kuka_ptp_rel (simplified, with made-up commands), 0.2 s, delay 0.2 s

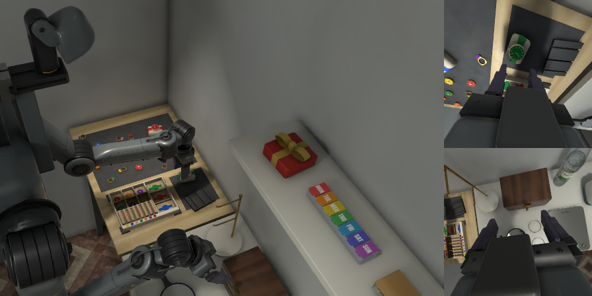R joints -7 -5 6 139 2 -95 -10, 441 -270 283, 59 0 -81, 0 -100 0, 94. L joints 25 -2 -8 69 30 -95 -17, 566 221 72, 0 0 -100, 9 -100 0, 47. Torso joints 538. Base. Camera 86 -762 1382, 38 57 -73, 88 -46 10

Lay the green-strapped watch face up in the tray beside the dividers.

L: PTP_REL {A1 3.19, A2 -0.95, A3 0.98, A4 -4.92, A5 5.29, A6 2.00, A7 8.57}
